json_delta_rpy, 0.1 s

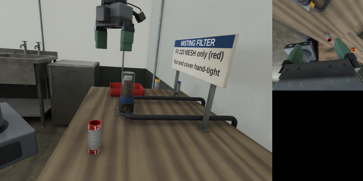R 366 -213 264, 0 0 -100, 0 -100 0, 94. Base. Camera 50 -551 264, 77 58 -28, 62 -78 8

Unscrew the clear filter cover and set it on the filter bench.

{"base": {"forward": 16.5, "left": 0.2, "turn_left": 2.0}}
